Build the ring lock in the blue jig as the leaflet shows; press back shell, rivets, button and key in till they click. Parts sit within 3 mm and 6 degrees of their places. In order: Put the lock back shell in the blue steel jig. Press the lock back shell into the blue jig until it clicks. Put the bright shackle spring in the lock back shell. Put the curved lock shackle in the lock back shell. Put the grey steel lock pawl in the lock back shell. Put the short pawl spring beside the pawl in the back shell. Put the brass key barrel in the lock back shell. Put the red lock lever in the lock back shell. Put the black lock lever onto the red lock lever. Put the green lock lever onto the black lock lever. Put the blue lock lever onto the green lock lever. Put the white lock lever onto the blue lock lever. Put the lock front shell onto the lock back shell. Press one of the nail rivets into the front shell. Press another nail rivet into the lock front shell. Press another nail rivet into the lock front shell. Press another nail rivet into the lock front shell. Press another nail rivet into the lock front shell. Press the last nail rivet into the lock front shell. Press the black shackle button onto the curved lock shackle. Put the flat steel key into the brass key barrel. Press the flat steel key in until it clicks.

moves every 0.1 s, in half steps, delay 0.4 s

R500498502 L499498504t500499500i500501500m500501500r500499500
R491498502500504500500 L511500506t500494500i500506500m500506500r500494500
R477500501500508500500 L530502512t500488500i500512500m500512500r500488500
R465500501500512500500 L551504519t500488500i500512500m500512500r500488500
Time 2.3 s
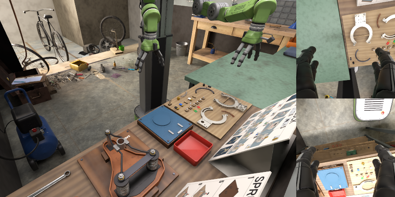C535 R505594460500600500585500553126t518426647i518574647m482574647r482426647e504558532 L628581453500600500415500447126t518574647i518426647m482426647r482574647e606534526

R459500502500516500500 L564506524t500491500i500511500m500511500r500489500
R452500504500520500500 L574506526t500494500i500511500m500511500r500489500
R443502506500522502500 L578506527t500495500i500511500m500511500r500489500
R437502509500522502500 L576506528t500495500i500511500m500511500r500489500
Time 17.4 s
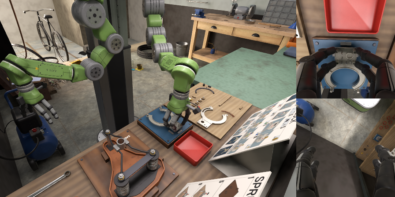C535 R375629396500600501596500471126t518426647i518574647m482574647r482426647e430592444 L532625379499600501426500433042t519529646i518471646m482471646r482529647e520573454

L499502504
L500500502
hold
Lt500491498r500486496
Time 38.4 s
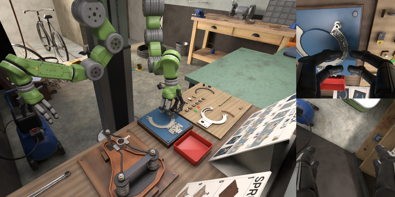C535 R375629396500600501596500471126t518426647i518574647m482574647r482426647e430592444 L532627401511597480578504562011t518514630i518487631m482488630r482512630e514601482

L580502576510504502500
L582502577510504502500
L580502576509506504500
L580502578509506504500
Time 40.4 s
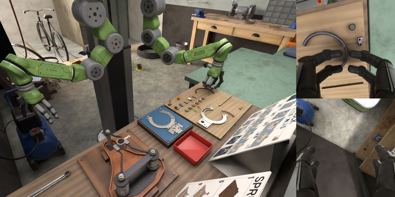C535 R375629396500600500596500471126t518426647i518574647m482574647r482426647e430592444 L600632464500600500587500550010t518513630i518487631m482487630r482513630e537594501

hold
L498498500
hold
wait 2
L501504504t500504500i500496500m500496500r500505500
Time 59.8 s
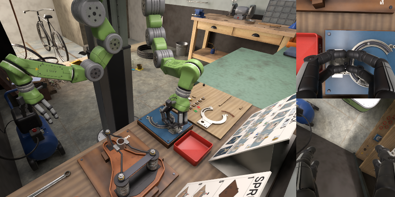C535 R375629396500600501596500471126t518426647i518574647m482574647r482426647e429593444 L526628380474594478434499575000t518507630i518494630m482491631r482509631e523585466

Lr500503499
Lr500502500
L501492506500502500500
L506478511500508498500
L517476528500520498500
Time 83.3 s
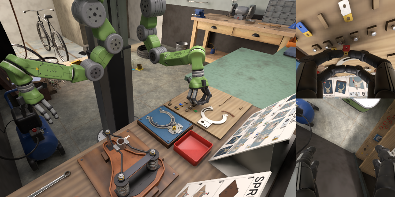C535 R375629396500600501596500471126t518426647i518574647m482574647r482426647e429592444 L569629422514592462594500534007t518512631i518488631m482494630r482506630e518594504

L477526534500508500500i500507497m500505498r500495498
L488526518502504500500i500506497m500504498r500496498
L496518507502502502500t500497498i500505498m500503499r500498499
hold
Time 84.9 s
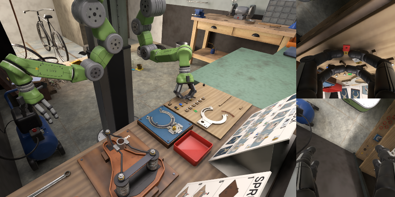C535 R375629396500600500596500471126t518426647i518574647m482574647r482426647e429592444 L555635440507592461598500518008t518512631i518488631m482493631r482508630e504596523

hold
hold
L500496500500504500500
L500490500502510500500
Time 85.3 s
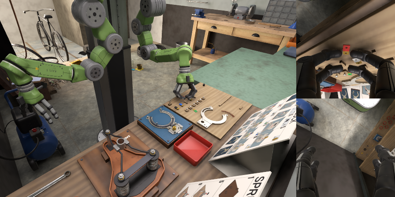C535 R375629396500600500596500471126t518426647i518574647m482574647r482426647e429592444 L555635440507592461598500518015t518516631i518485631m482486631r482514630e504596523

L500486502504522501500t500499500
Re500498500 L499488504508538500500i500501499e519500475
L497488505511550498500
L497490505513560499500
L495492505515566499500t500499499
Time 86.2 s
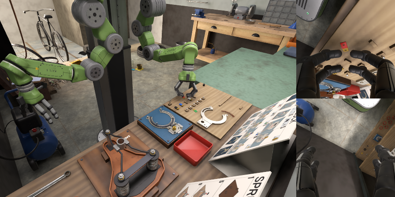C535 R375629396500600500596500471126t518426647i518574647m482574647r482426647e429592444 L554632441494595468598499479015t518516631i518485630m482485631r482515630e509594517

L490496508508568489500
L490498508508566489500
L490502508506558489500
L492506507504546491500
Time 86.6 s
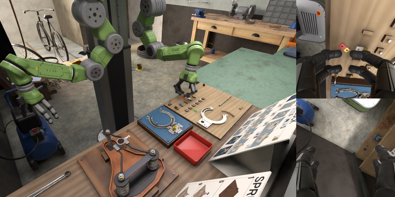C535 R375629396500600500596500471126t518426647i518574647m482574647r482426647e429592444 L553631443486598484574500433014t518515630i518485630m482485631r482515630e514588511

L495510505502534492500
L497510504501520496500
L500506502500508498500
hold
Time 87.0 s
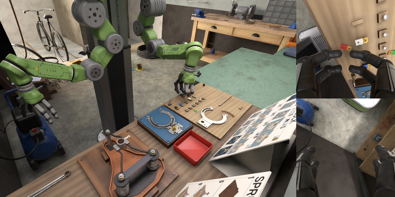C535 R375629396500600500596500471126t518426647i518574647m482574647r482426647e429592444 L550631445489599496534500406014t518515630i518485630m482485631r482515630e514583509

hold
L502504502500502502500t500503500i500497500m500497500r500503500
L502508502500506502500t500507500i500493500m500493500r500507500
Li500494500
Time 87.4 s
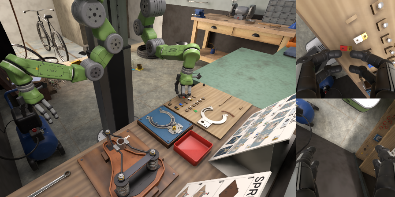C535 R375629396500600500596500471126t518426647i518574647m482574647r482426647e429592444 L550633445492600499518500402014t518515630i518485630m482485631r482515630e514583510

L500500502498502500500t500504500
hold
L502500502
L502504502
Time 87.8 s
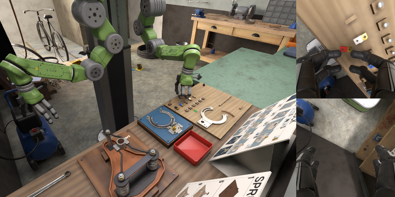C535 R375629396500600500596500471126t518426647i518574647m482574647r482426647e429592444 L550634445491600499515500401022t518519630i518481630m482481631r482519630e514583510

L500510502
L500512500
L500510500
L500508502
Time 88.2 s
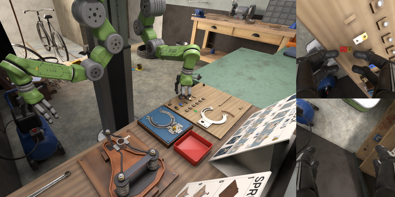C535 R375629396500600500596500471126t518426647i518574647m482574647r482426647e429592444 L550634445491600498515500401027t518522630i518479630m482478631r482522631e514584510

L500506502
hold
hold
hold
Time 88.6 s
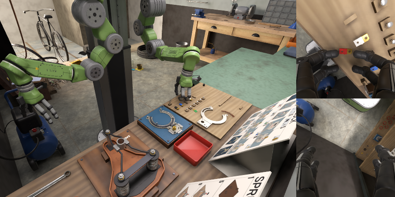C535 R375629396500600500596500471126t518426647i518574647m482574647r482426647e429592444 L550636445491600498515500401027t518522630i518479630m482478631r482522631e514585510

hold
Lt500494500i500505500m500505500r500495500
hold
Lm500505500r500495500
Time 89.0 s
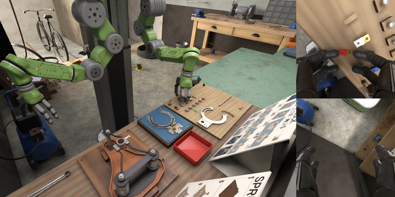C535 R375629396500600500596500471126t518426647i518574647m482574647r482426647e429592444 L550637445491600498515500401027t518522630i518479630m482478631r482522631e514585510

Lt500501499i500501499m500501499r500499499
Lt500499498i500505497m500503498r500497498
Lt500498498i500506497m500503498r500497498
L500490498t500496499m500504499r500496499
L498476491500498500500i500506498m500503499r500497499
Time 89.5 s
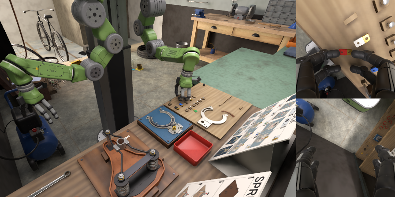C535 R375629396500600500596500471126t518426647i518574647m482574647r482426647e429592444 L550637445491600498515500401021t518518631i518481631m482483631r482517630e514585510

L492470470500492500500t500495498
L482472441500486500500
L477478417500482500500
L474482402500478502500
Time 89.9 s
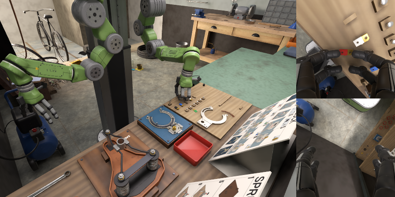C535 R375629396500600500596500471126t518426647i518574647m482574647r482426647e429592444 L550636445491600498515500401021t518519631i518482630m482486629r482514629e514585510

L473484396500474502500
L471484396498470500500
L470484398498470500500
L470484398498470500500
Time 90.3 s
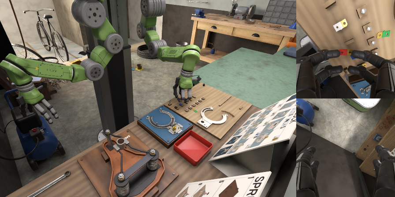C535 R375629396500600500596500471126t518426647i518574647m482574647r482426647e429592444 L546631430492600498526500403021t518518631i518482631m482487628r482513628e517583501

L470484398496470499500
L470484400496472499500e500468422
L473488406496476499500
L477492417496480501500
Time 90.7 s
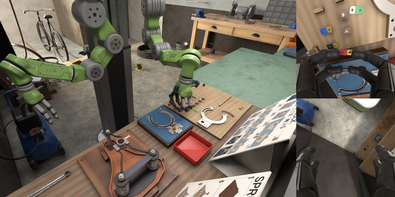C535 R375629396500600500596500471126t518426647i518574647m482574647r482426647e429592444 L539627407492600497546501411021t518518631i518482631m482487628r482513628e521581483

L481502435496486501500
L489512457496490499500
L494514478
L497508493
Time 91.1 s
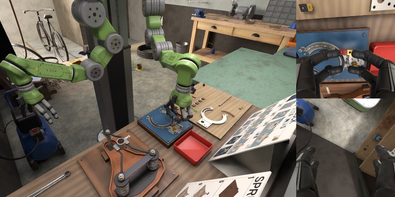C535 R375629396500600500596500471126t518426647i518574647m482574647r482426647e429592444 L533625385493600496563501422021t518518631i518482631m482487628r482513628e521574465

hold
hold
hold
hold
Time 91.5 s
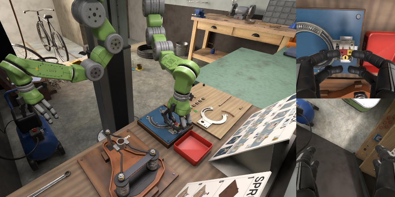C535 R375629396500600501596500471126t518426647i518574647m482574647r482426647e430592444 L530627377494600495567500426021t518518631i518482631m482487628r482513628e520571456

L503502505
L503506505
L501506504
L499506504
L500506502
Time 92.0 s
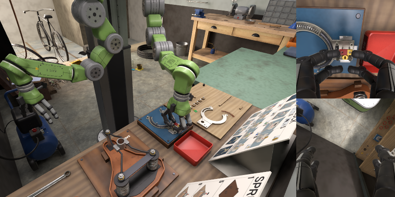C535 R375629396500600501596500471126t518426647i518574647m482574647r482426647e429592444 L531627376494600494567500426021t518518631i518482631m482487628r482513628e520571456

L502506502
hold
hold
hold
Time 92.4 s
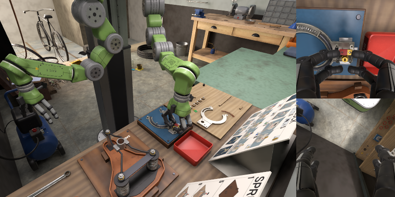C535 R375629396500600501596500471126t518426647i518574647m482574647r482426647e429592444 L531629377494600494567500426021t518518630i518481631m482487628r482513628e520572456

hold
L501498504
hold
hold
Lt500497499i500505498
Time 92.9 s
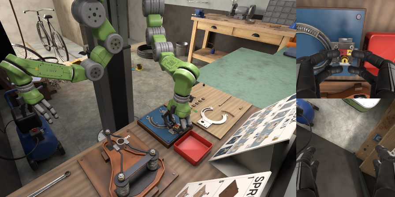C535 R375629396500600501596500471126t518426647i518574647m482574647r482426647e429592444 L531630377494600494567500426021t518518630i518481631m482487628r482513628e520572456

Lt500499500i500502499
Lt500501500i500499500m500499500r500501500
Lt500502500i500498500m500498500r500502500
Lt500503500i500497500m500497500r500503500
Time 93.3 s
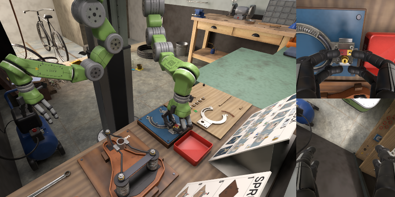C535 R375629396500600501596500471126t518426647i518574647m482574647r482426647e430592444 L531630377494600494567500426020t518518631i518481631m482487628r482513628e520572457

Lm500494501r500506501
Lm500494502r500506502
hold
hold
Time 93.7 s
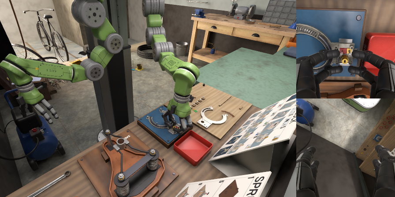C535 R375629396500600501596500471126t518426647i518574647m482574647r482426647e430592444 L531630377494600494567500426023t518519631i518480631m482486628r482514628e521572457

Lm500498501r500502501
L501496504500502500500
L500486508500506500500
L501476516500514500500
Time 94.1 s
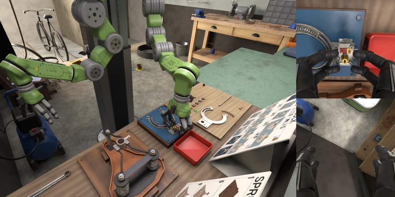C535 R375629396500600501596500471126t518426647i518574647m482574647r482426647e430592444 L531630377494600494567500426027t518521631i518479631m482480630r482520630e520572457

L505478534500528498500
L509486553502542498500
L509494565502556498500
L510498570503566496500
L510502570503570496500
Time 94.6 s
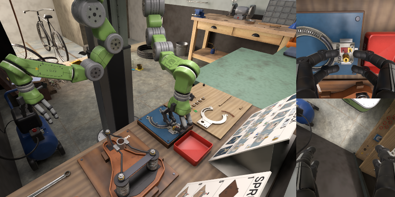C535 R375629396500600501596500471126t518426647i518574647m482574647r482426647e429592444 L531626379493600494561499421027t518521631i518479631m482479631r482521631e520572459

L508502567503570496500
L509504565503570496500
L511504566501570496500
L510504568501570496500
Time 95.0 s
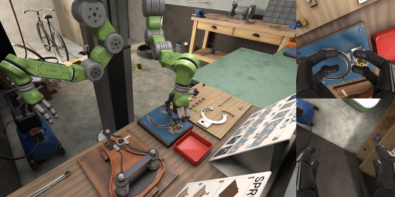C535 R375629396500600501596500471126t518426647i518574647m482574647r482426647e429592444 L533625391494600497528499404027t518521631i518478631m482479631r482521631e520574467

L509504571501568496500
L508506567501562496500
L510512561501554496500
L507520544500538498500
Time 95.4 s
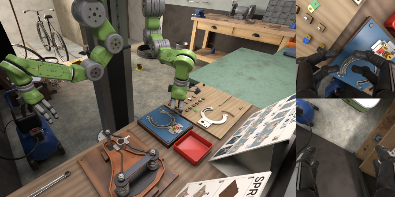C535 R375629396500600501596500471126t518426647i518574647m482574647r482426647e429592444 L536626407497600500469499405027t518521631i518478631m482479631r482521631e518575482

L502526527500522500500
L501518513500512500500
hold
hold
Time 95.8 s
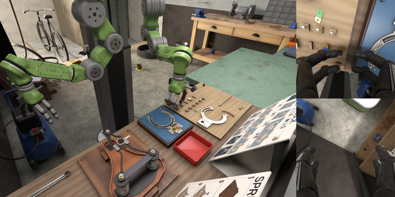C535 R375629396500600501596500471126t518426647i518574647m482574647r482426647e429592444 L538628419500600500434500424027t518521631i518478631m482479631r482521631e516576492

hold
L499502504t500494500i500506500m500505500r500495500
L499508504
L500512502m500505500r500495500
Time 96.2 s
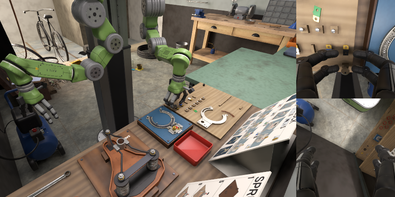C535 R375629396500600501596500471126t518426647i518574647m482574647r482426647e429592444 L538631422500600500426500432027t518521631i518478631m482479631r482521631e515577496

L502512502t500500499i500502498m500502499r500498499
L502512502t500498498i500505497m500505497r500495497
L500512502t500502500i500501500m500501500r500499500
L500508502t500500499i500503499m500503499r500497499
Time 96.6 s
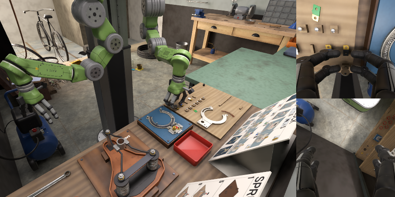C535 R375629396500600501596500471126t518426647i518574647m482574647r482426647e429592444 L538633423500600500427500432017t518516631i518483631m482483631r482517631e515578496

L500506502t500500501i500499501m500499501r500501501
Lt500498500i500502500m500502500r500499500
Lt500499501i500498501m500499501r500501501
Lr500501501
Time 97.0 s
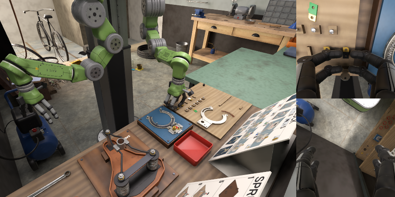C535 R375629396500600501596500471126t518426647i518574647m482574647r482426647e429592444 L538635423500600500427500432014t518516630i518486630m482486629r482514629e515579496

hold
Lt500497500i500503500m500502500r500498500
Lt500495500i500505500m500505500r500495500
Lt500495500
Lt500496500i500505500m500505500r500495500
Lt500501500i500500499m500505500r500495500
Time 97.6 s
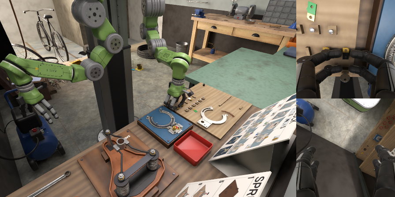C535 R375629396500600501596500471126t518426647i518574647m482574647r482426647e429592444 L538636422500600500427500432014t518515630i518485630m482486630r482514630e515579496

Li500500499m500505500r500495500
Lt500500499i500502499m500502500r500498500
Lt500497498i500505498m500502498r500498498
Lt500495498i500507498m500504497r500496497
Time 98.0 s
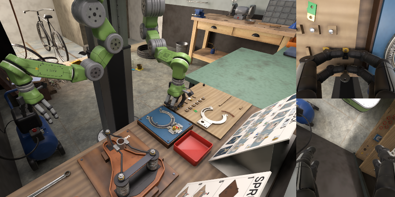C535 R375629396500600501596500471126t518426647i518574647m482574647r482426647e429592444 L538636422500600500427500432007t518511631i518488632m482491630r482509630e515579496

hold
L502496502i500507497
L502482502
L501466504
L506456518
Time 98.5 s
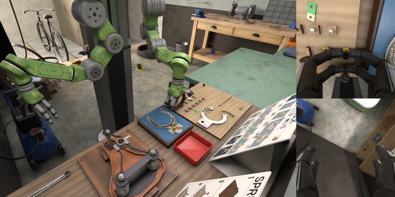C535 R375629396500600501596500471126t518426647i518574647m482574647r482426647e429592444 L538636422500600500427500432007t518512631i518489631m482494630r482507630e515579496

L515456536
L528482563
L536512581
L536530581
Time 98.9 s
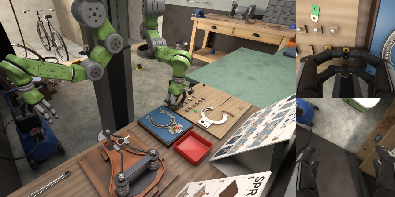C535 R375629396500600501596500471126t518426647i518574647m482574647r482426647e429592444 L538632423500600500427500432007t518512631i518489631m482494630r482506630e515578496

L531534568
L521534545
L513534527
L506524511
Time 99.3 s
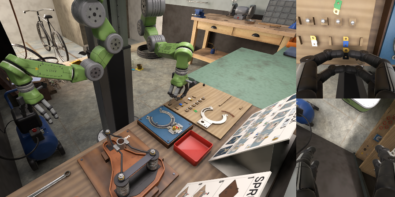C535 R375629396500600501596500471126t518426647i518574647m482574647r482426647e429592444 L543628435500600500427500432007t518512631i518489631m482494630r482506630e514576505

L501512504
L500504502
hold
hold
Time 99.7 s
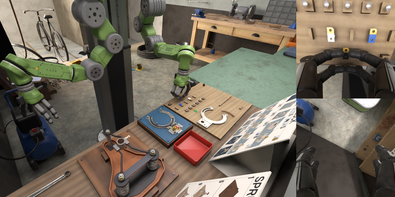C535 R375629396500600500596500471126t518426647i518574647m482574647r482426647e429592444 L548636445500600500427500432007t518512631i518489631m482494630r482506630e512579512

hold
hold
L500500500
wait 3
Lt500498499i500504498m500502499r500498499
Lt500499500i500501500m500501500r500499500
